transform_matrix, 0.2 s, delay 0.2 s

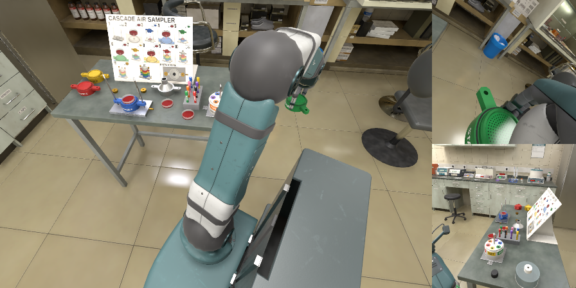R 14 -584 917, 0 -1 -100, -10 -99 1, 73, tips 15 2 125, 21 92 128, 4 89 125. Base. Head -60 52. Camera -22 108 1422, 31 -53 -79, -87 -50 0
matrix: 0.995 -0.101 -0.004 0.014 -0.101 -0.995 -0.005 -0.584 -0.003 0.006 -1.000 0.917; gripper: 0.073; thumb: 0.015 0.002 0.125; index: 0.021 0.092 0.128; middle: 0.004 0.089 0.125
base: 0.000 0.000 0.000
head: -1.045 0.907

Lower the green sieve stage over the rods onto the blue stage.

matrix: 0.996 -0.084 -0.003 0.023 -0.084 -0.996 -0.005 -0.586 -0.003 0.006 -1.000 0.928; gripper: 0.058; thumb: 0.018 0.044 0.119; index: 0.020 0.075 0.129; middle: 0.005 0.074 0.123
